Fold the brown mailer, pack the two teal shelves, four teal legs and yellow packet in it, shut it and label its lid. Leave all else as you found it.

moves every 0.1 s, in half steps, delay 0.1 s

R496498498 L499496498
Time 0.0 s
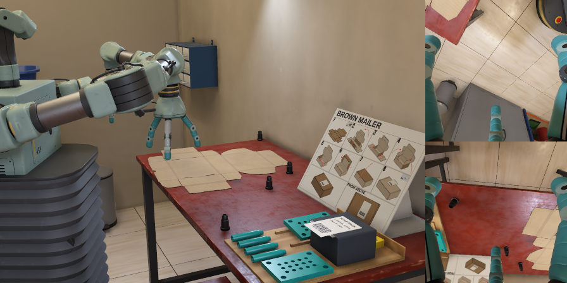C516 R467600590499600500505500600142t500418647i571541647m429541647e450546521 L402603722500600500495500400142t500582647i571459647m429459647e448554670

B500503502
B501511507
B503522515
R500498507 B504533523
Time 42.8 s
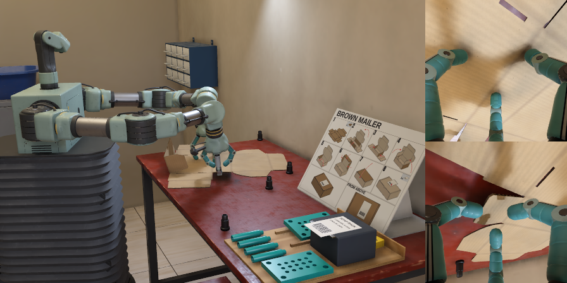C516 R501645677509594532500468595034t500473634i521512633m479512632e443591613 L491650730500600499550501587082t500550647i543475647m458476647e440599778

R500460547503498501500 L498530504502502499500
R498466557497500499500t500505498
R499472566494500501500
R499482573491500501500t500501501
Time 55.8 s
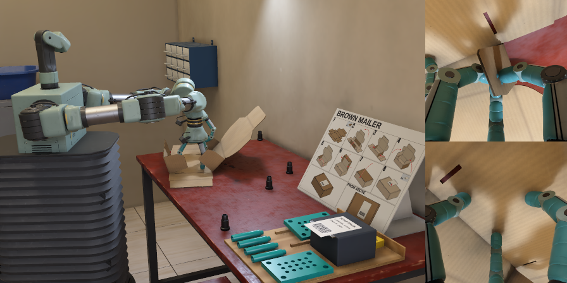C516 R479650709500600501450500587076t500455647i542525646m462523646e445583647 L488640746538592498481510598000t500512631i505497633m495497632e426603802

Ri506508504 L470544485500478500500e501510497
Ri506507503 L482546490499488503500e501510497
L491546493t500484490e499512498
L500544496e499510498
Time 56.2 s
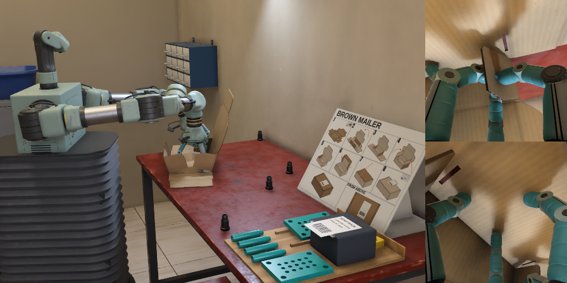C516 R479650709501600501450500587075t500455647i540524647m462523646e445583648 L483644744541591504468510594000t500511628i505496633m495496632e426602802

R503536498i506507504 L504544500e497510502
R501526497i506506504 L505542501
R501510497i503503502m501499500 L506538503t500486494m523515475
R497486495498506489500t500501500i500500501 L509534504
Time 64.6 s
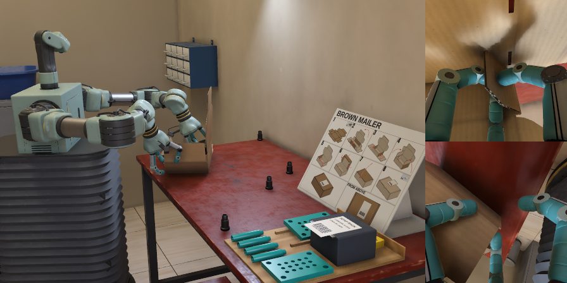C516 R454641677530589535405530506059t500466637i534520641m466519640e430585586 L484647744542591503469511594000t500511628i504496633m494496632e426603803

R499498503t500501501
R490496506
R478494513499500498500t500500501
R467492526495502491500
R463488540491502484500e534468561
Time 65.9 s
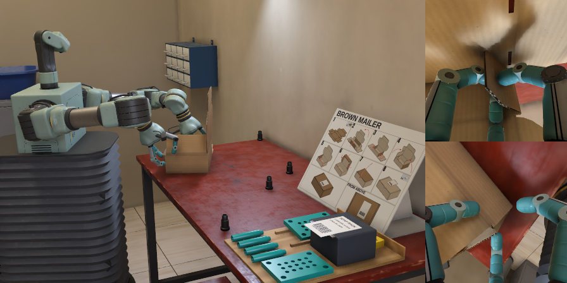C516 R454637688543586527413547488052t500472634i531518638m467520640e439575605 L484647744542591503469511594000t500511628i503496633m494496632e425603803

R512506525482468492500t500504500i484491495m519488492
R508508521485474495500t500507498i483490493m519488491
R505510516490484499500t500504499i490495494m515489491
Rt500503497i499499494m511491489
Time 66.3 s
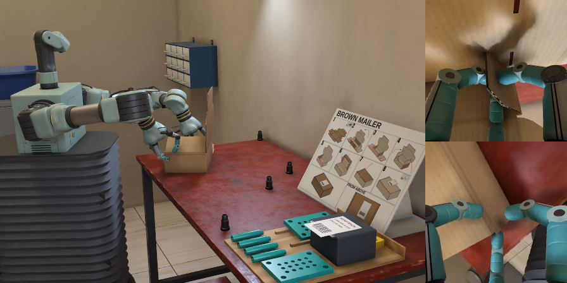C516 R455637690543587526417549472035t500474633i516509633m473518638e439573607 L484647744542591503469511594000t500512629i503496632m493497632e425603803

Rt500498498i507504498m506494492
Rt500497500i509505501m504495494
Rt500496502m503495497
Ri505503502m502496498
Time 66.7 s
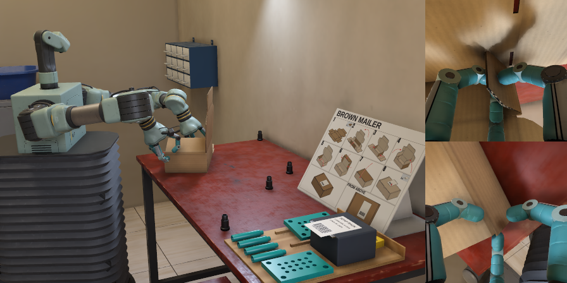C516 R455638691542587526418549470038t500475629i521512631m474518633e439573608 L484647744542591503469511594000t500512629i503496632m493497632e425603803

R496504514t500495504i504502502m501497499
R495506519496498500500i503502501m500497499
R495512524492492502500t500494504i503502500m499498499
R502518527490486506500t500497504i499499499m499498500
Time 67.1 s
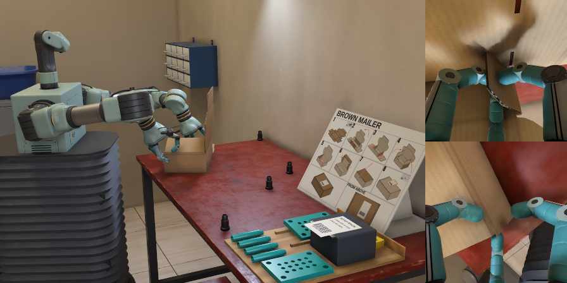C516 R454638692542587525418548470042t500475628i525515633m473518633e440573609 L484647744542591503469511594000t500512629i503496632m493497632e425603803

R505524527487478510500t500496505 Lt500484490
R505528527487474513500t500498505i495497498m504496499
R502530522487478510500t500498505i495497498m505495498
R501530513490484511500
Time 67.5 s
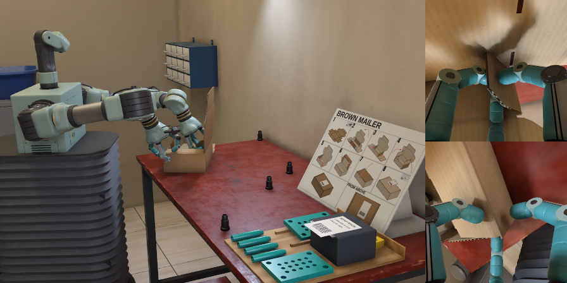C516 R455639695536590525420543458039t500475625i523513631m473518632e441572612 L484647744542591503469511594000t500512630i503497632m493497632e425603803

hold
R499526503495496508500
hold
hold
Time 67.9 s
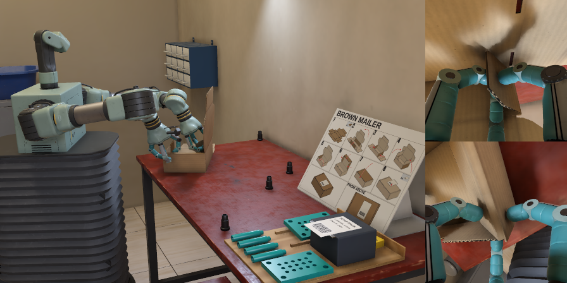C516 R455642698532592524422540451037t500473629i520511630m475515631e442573615 L484647745542591503469511594000t500512630i503497632m493497632e426603803

Rt500502500m501499500
hold
hold
R500512496495498503500t500503500e501498506
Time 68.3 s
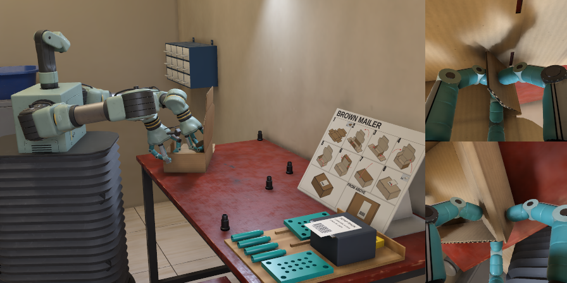C516 R455642698531592524422539451037t500473630i520511630m475515631e442573615 L484647745542591503469511594000t500512630i503497632m493497632e426603803

R497520499491496505500e504500519
R495534503487490510500m501499501e507506528
R492542507485486511500m502499501
R492546502484482509500t500503500i497498499m505496498
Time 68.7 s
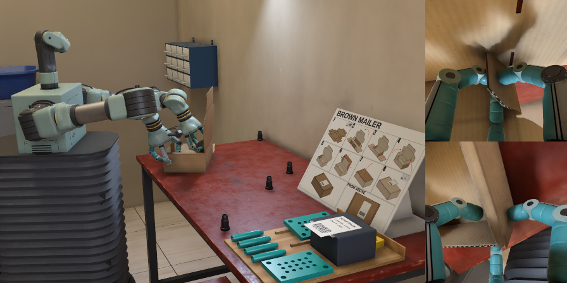C516 R454645698528594520423534446036t500474630i521512630m476515632e442573617 L484647744542591503469511594000t500512630i503497632m493497632e426603803

R493540500488484507500t500504500i495497498m506496497
R494526497493488504500t500504500i493496498m506496497
R492512495497492502500t500505499i492496497m505497498
R491502496i491496497
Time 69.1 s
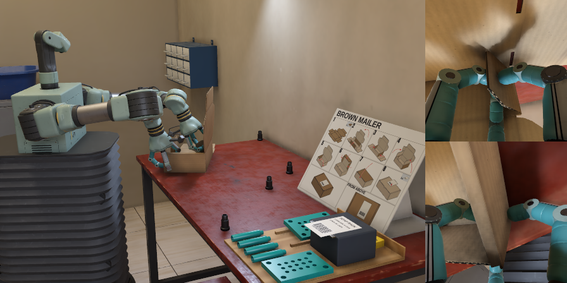C516 R453651698523596516427528438030t500477631i521512630m480511630e443575621 L484647744542591503469511594000t500512630i503497632m493497632e426603803

R490500494499496498500t500505498i490495496m505498498
R490498494500496500500t500506498i489495495m506498498
R490496494500496500500t500506498i489494495m506498498
R491494493502496499500t500506498i489494495m506497499
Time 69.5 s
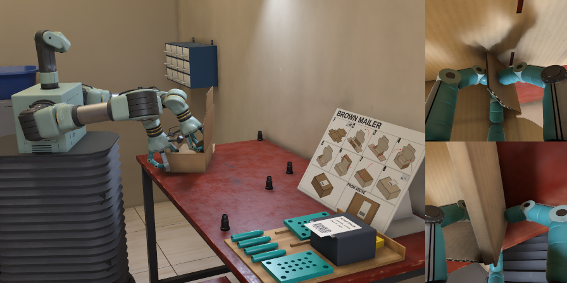C516 R452651697523596516429528436022t500481630i517510630m484509629e443574621 L484647744542591503469511594000t500512630i503497632m493497632e425603803

R492492495t500506498i489494494m506497498
R492490495506496499500t500507497i489493493m507496497
R494490497511496498500t500508497i489493493m508496496
R496488498517496497500t500508497i488492493m509495496
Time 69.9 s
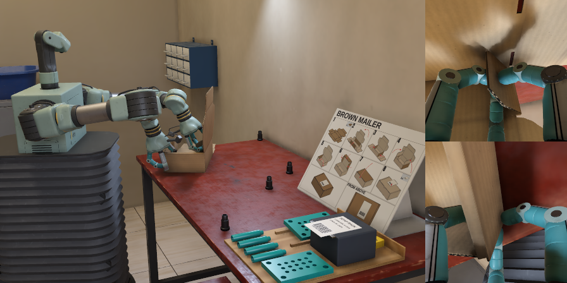C516 R450650696523596518430529435013t500486629i512508629m487508629e443574619 L484647745542591503469511594000t500512630i503497632m493497632e425603803

R499488498519498496500i488492492m509495495
R499492498509500499500t500508495i487492491m509495494
R499496498497502499500t500509493i486491489m510494492
R500498500488502503500
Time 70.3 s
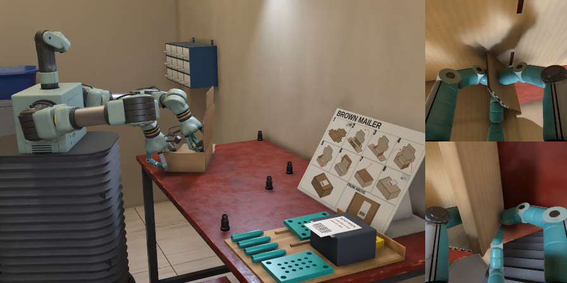C516 R450649696523594525431534436012t500486631i512508631m489508630e442576614 L484647744542591503469511594000t500512630i503497632m493497632e425603803

R498500501485502502500t500510493i485491488m511494492
Rt500510492i484490487
Rt500510492i484490486m512493491
R499498498497500499500t500510492i483490485
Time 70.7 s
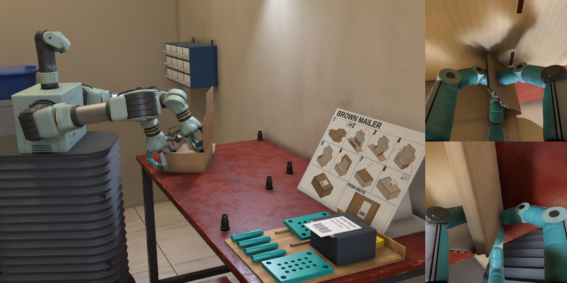C516 R450650696523596519430529434011t500487631i512508631m489508630e443574618 L484647744542591503469511594000t500512630i503497632m493497632e425603803

Rt500511491i483489485m513493490
Ri483489484
Rt500512490i482488483m514493489
R500496500502500499500 L492522495
Rt500513489i481488482m515492488 L492520495t500488493i483511482m519511483
L492518495t500496498i494504495m508504495
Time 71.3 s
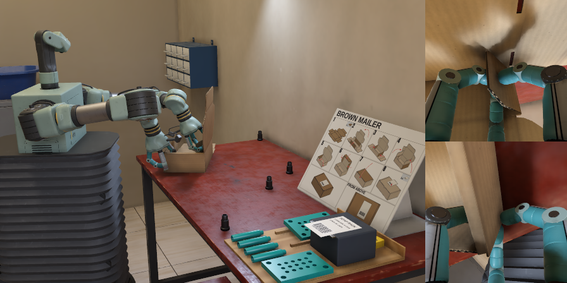C516 R450650696523596518431529434011t500487631i512508631m489507630e443574619 L484647744542591503469511594000t500512630i503497632m493497632e425603803

Rt500514488i480487480m516492487 L492514495t500501500i501500500m500500501
L492510495t500502500i502499500m499499500
L495498496t500501500i499500500m500499500
L494472497500506507500t500501500i500499499m499499500
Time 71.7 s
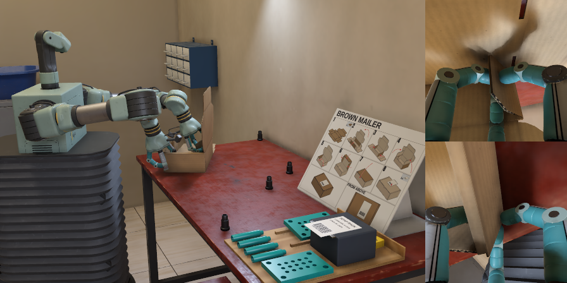C516 R450650696523596518431529434011t500487631i512508631m489507630e443574618 L484649744540592503469510594003t500513630i505496634m492497633e426603803

L489446497497514511500t500503500i501498499m498499499
R500498496m514493489 L485418495494528517500t500503500m498499499
R500498493500498500500i481486482m513493491 L484406484493538520500t500501499i499500499m501500499
R506500490500494500500t500513489i483487484m511495493 L485416455492546518500t500499500i500501500m501500500
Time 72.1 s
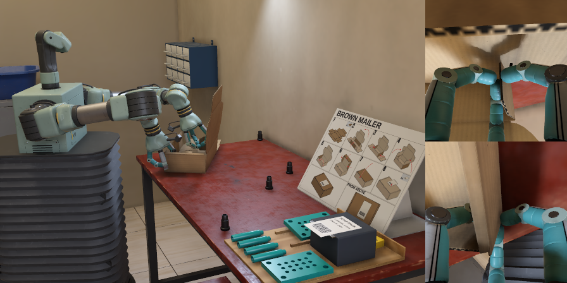C516 R451650696523596518431529434009t500487631i510509630m491506629e442574618 L482640744533594498477510597008t500516630i506495633m490495633e426596803

R508498486500490500500t500509492i488489490m507498497 L490436420493552516500t500497503i503500500
R511498484499488498500i489489490m506499497 L491456394493554511500t500497503
R512498481499488498500 L496462382492556507500t500496502i499502500m504502500
R512498481499488498500m505499498 L495468380491554505500t500495500i496503500m505502500
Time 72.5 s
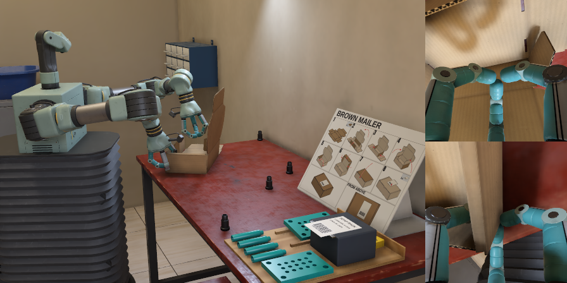C516 R452650695522596518434528431009t500487631i510508630m491506629e442573616 L480630733523596487502513599006t500514632i508495632m491495633e430591798

R512498481501488497500 L497472381489554502500t500495500m505502500
R513498483501486497500 L502486381491548501500t500495500
R513498483501486497500 L509500381492540498500t500495500m503501499
R511496484499488498500 L513512383492532495500t500497499i498501498
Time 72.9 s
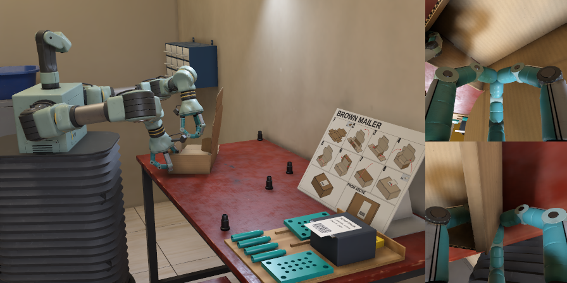C516 R454650692521596519439529426009t500487631i510508630m491506629e441573613 L480626712515596476533519593000t500509633i507497634m493497634e438589785

R510496485500490500500t500510491i490488490m505500498 L516518393492526495500t500498498i494503496m506503496
R507496489500492500500 L512516414492520495500t500498498
R505498492502494499500 L509512441495514496500
L502506468496508498500
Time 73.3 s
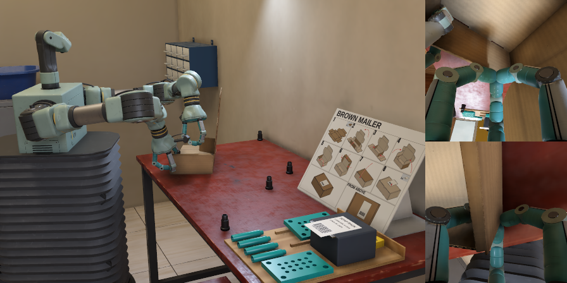C516 R456650689520596520445528422009t500487631i510508630m491507629e440573610 L482629693512595470548521585000t500508633i506497634m494497634e443591771

hold
Ri490487489m504500499
Lm505503496
hold
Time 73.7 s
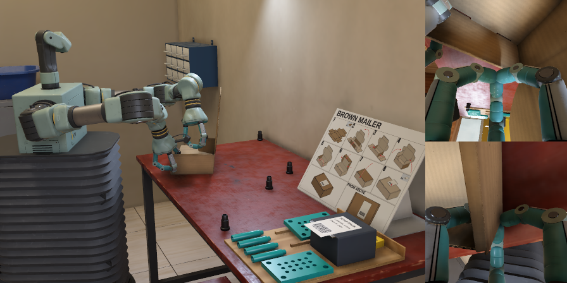C516 R457650689520596521446529421009t500487631i510508630m491507629e440573609 L483630689512594468552522583000t500508633i506497633m494497634e444593768

Li496503496
hold
R497496499 Li496503497
R496496498t500511490i490486489m503500499
L497496502m504503496
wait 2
Rm502500500
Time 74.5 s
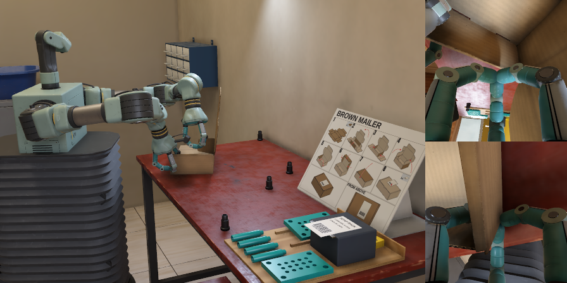C516 R457650688520596521446529421009t500487631i510508630m492507629e440573609 L483630689512594468552522583000t500508633i506497633m494497634e444593768

hold
B500498501
L497498499 B501493504
R497496499 B502485508
Li497502497 B503476512
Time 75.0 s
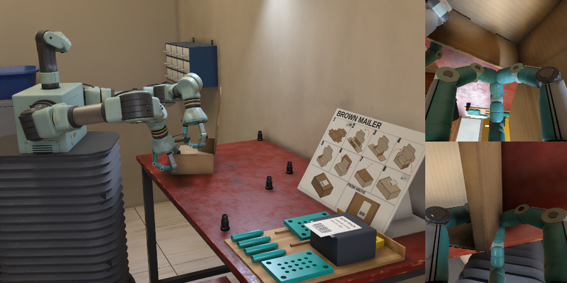C516 R457650688520596521446529421009t500487631i510508630m492508630e440573608 L483629690512594467551522583000t500508633i506497633m494497634e444593768

Rt500511489m501500500 Lt500498498 B504468517
B505460521
Lm504502497 B506453525
B507446528
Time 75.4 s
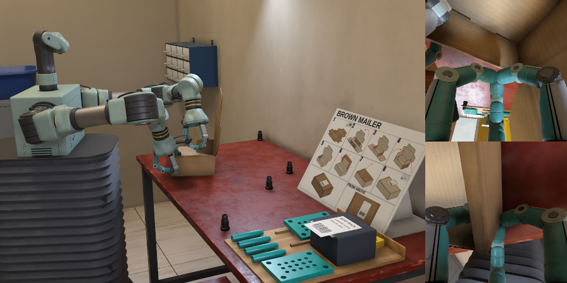C516 R459650680519596522450529418009t500486630i510508629m492508630e448573597 L485630682514594468547522586000t500508632i506497633m494497633e441593757

Lt500498499m503502497 B508440531
B508435533
Rt500512489i490485490m501499500 B509431536
B510428538
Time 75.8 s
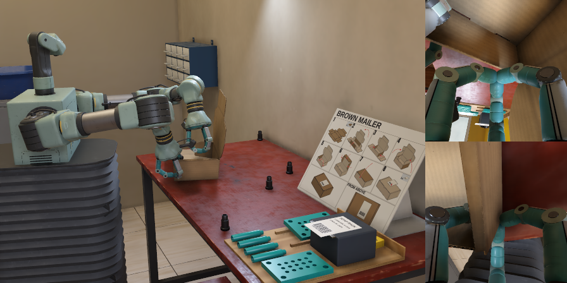C516 R463650665517596524458529414009t500486630i510508629m492508630e459573582 L489630670516594469539522589000t500508632i506497633m494497633e438593740

B511426539
B511425539
B511424540
B511424540
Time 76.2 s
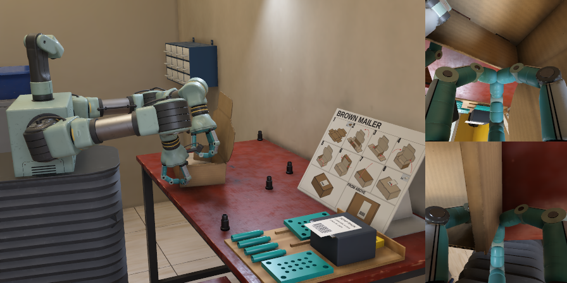C516 R470650648514596525467529410009t500486630i510508629m492508630e476573565 L495630656519594472529522593000t500508632i506497633m494497633e437593720

Ri491485490m500499500 B510426539
B510429537
B509432535
B509436533
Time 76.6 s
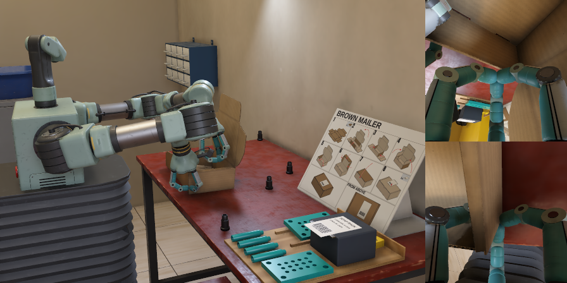C516 R478650632511596527477529407009t500486630i510508629m491507630e493573551 L502630643522594474519522596000t500508632i506497633m494497633e438593700

B508442531
Rt500514487i490483488m502499499 B507448528
Ri491484489m501499499 B506455524
Rt500513488i492484490m500500501 B505462520
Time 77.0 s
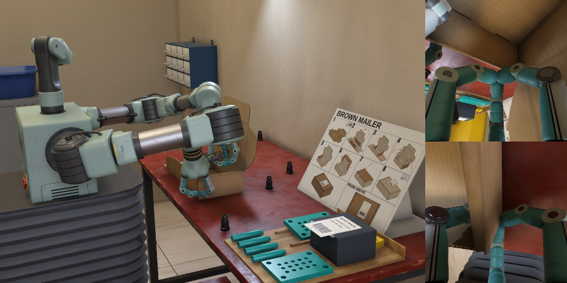C516 R486650622509596528484529406009t500486630i510508629m491507630e504573543 L509630634524594476511522597000t500508632i506497633m494497633e440593689

Ri491484490m501499500 B503469516
Rt500515486i489483487m503498498 B502477512
Rt500512489i492485491m499500500 B501486507
Rt500513488i491484490m500499499
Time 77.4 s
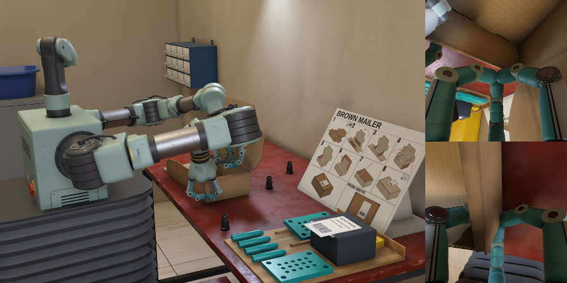C516 R491650615508596528489529405009t500486630i510508629m491507631e513573537 L513630628525594477506522597000t500508632i506497633m494497633e442593680

Rt500512489i492485491m499500500
hold
hold
Ri493487493m507494492
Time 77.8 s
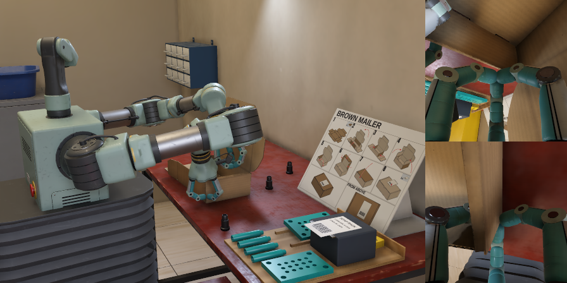C516 R490650616508596528489529405009t500486630i510508629m491507630e513573537 L513630629526594477506522597000t500508632i506497633m494497633e442593680

R499498498500498500500t500507494i497491497m503497496
Rt500508494i496489496m500499498
Rt500510492i494488494m503498497
Rt500512490i491486491m505497495
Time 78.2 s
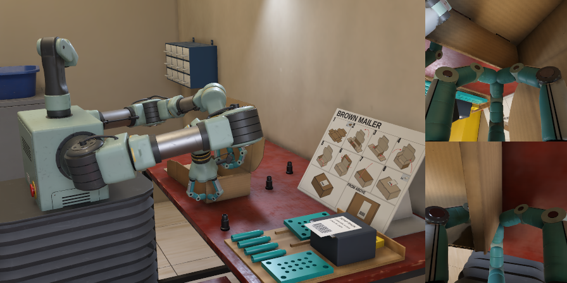C516 R491650615508596528490528405009t500486631i510508630m491506628e513573537 L513630628526594477506522597000t500508632i506497633m494497633e442593679

Rm506497496
Rt500513489
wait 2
Rt500510492i495488494m502500499 L502502499i497502497
Rt500509493i497489496m500501501 L506510499500502500500
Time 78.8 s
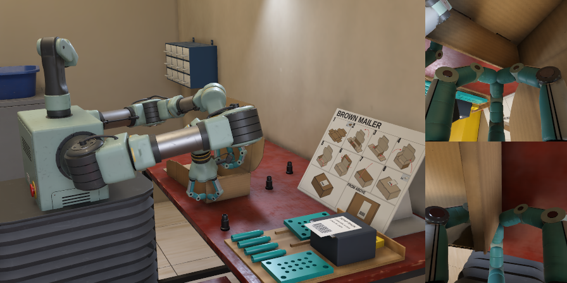C516 R491650615508596528490528405009t500486631i510507630m491506628e513573538 L513630628526594477506522597000t500508632i506497633m494497633e442593679

Rt500507494i498490497m499502502 L508520498
Rt500506495i499491497m498502502 L505526497
Rt500503498i501495500m498500500 L502528496
Rt500502498i501497500m497500500 L501528497
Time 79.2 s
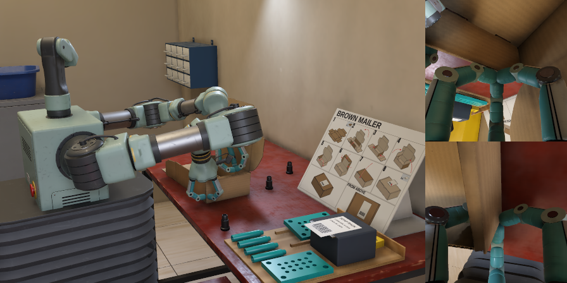C516 R491650615508596528490528405010t500485631i510507630m490507630e513573538 L515633628525594477507522597000t500508632i507497633m494497633e442594679

Rt500503498 L498528497
L499530498i498503498
Rt500505498i498496499m500499500 L499534498
Rt500504499 L501536497m503503498
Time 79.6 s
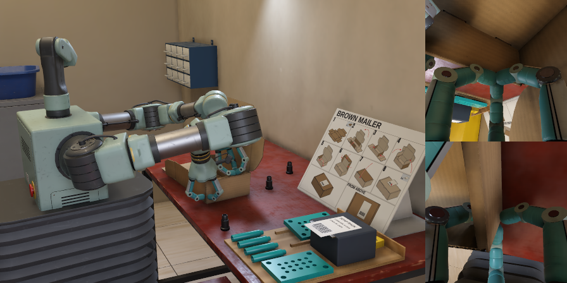C516 R490650615508596528490528405012t500486631i512507631m488507630e513573537 L515636628526594476507522597000t500508631i506496631m493497632e442597679

Rt500501499i498498499m501500500
Rt500499499i500500499m500501500 L500534500501500502500m503503499
Rt500497499i501501499m498502500
Rt500496499i503501499m496502500 L500532500
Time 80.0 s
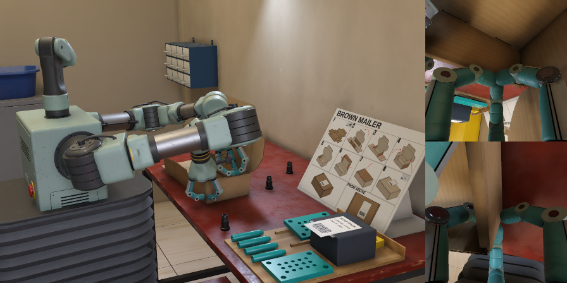C516 R490649615508596528490529405013t500485631i513507631m488507630e513573537 L515636628526593476508523597000t500507630i505495630m493496631e442597679

Rt500495500i504502500m495502500
Rt500492501i508505501m492504501 L501530497
Rt500493501i507504501m493504502
Rt500495501i506503501m495503502 Lt500500501
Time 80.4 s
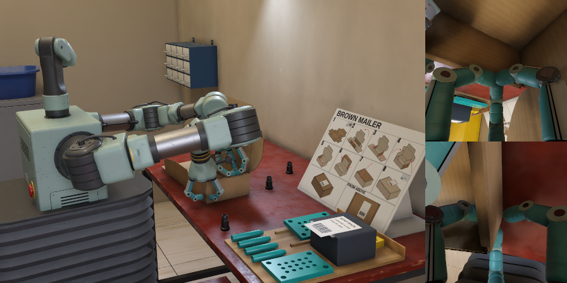C516 R490649615508596528490529405026t500478631i518510632m482510630e513573537 L515636628526593476508523597000t500507630i505495630m493496631e442598679

Rm497502502 Lm503503499
Rt500499501
Li500504501
hold
Ri500501500
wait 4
R502500499 Lm502503500
hold
Lt500500502
R502500499
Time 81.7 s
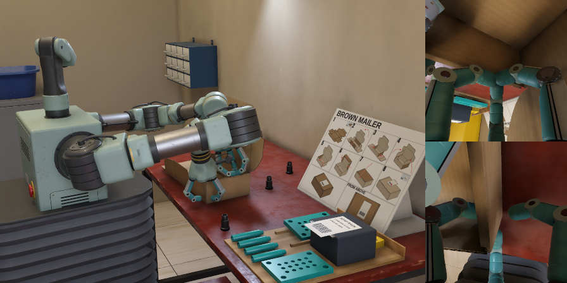C516 R491650615508596528490529405035t500474633i522513632m478513632e513573537 L515636628526593476508523597000t500507630i505496630m493496631e442598679

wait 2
L498520501i501504501
L497508502t500501502
L493486504t500502502i503503501m500502500
R500496500 L488464507t500506502i508499502m494499501
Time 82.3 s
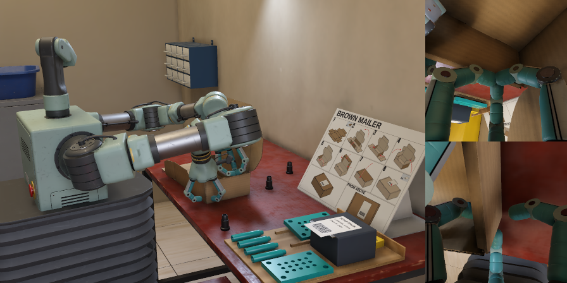C516 R491650615508596528490529405035t500474633i522513632m478513632e513574537 L514636628526594476508523597000t500508630i505496630m493497632e442597679

R498488497 L478446518501496502500t500508502i511497502m491496501
R494474494 L466440529502490503500i508496501
R492454491 L453454546501480509500t500505501i506496501m494496501
R493436488 L444472558503472512500t500505500i504496500m496496500
